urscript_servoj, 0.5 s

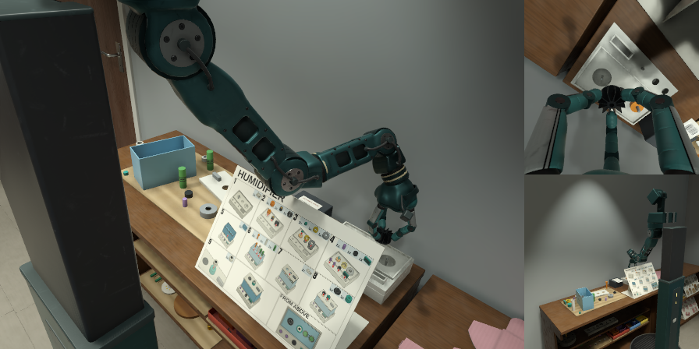R joints 19 31 68 -35 -80 -118, 536 -221 139, -1 1 -100, -17 99 1, 36, tips 0 -26 152, 22 12 152, -24 14 152. Torso joints 781. Base. Camera -245 -473 752, 64 56 -52, 68 -73 5
servoj([0.3289, 0.5478, 1.1867, -0.6086, -1.4018, -2.0682])
rq_move(193)
set_thumb([0.000, -0.026, 0.152])
set_index([0.022, 0.012, 0.152])
set_middle([-0.024, 0.014, 0.152])
set_torso([0.781])
set_base([0.000, 0.000, 0.0000])

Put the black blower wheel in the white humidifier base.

servoj([0.3753, 0.6059, 0.8876, -0.6388, -1.1698, -1.9581])
rq_move(219)
set_thumb([0.000, -0.012, 0.146])
set_index([0.003, 0.003, 0.143])
set_middle([-0.004, 0.003, 0.142])
set_base([0.000, 0.000, 0.0003])
